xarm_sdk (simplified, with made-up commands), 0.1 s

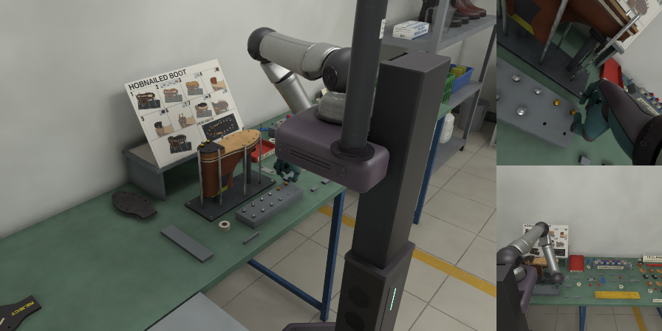R 365 -182 53, 3 0 -100, 100 0 3, 9, tips 18 30 106, 18 64 107, 6 43 74, -10 40 66, -21 39 60. Base. Camera -424 847 846, 60 -63 -49, -73 -69 0
arm.set_servo_cartesian([364.7, -182.3, 52.9, 178.1, 0.0, 90.2])
arm.set_gripper_position(79)
arm.move_thumb(17.5, 29.8, 106.0)
arm.move_index(17.6, 64.4, 107.4)
arm.move_middle(5.8, 43.1, 73.8)
arm.move_ring(-9.7, 39.8, 66.3)
arm.move_little(-21.1, 39.0, 59.5)
base.move(0.0, 0.0, 0.0)

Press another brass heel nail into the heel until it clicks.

arm.set_servo_cartesian([364.9, -181.6, 46.4, 178.1, 0.0, 90.2])
arm.set_gripper_position(78)
arm.move_thumb(17.6, 29.8, 106.0)
arm.move_index(17.2, 64.3, 107.2)
arm.move_middle(5.8, 43.3, 73.4)
arm.move_ring(-9.7, 39.7, 66.3)
arm.move_little(-21.1, 38.7, 59.5)
